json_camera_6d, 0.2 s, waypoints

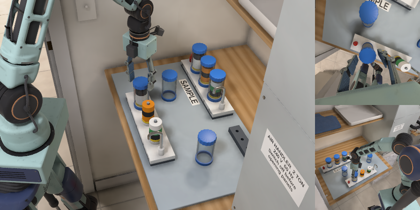R -58 -86 1309, -1 73 68, 81 40 -42, 73. Base. Camera 989, 1 -73 -68
{"arm": {"position": [-0.058, -0.086, 1.309], "rotation": [0.583, -0.551, 0.597, 0.812, 0.402, -0.422], "gripper": 0.073}, "base": [0.000, 0.000, 0.000]}

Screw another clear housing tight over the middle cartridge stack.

{"arm": {"position": [-0.055, -0.101, 1.297], "rotation": [0.476, -0.597, 0.646, 0.880, 0.329, -0.344], "gripper": 0.077}, "base": [0.000, 0.000, 0.000]}
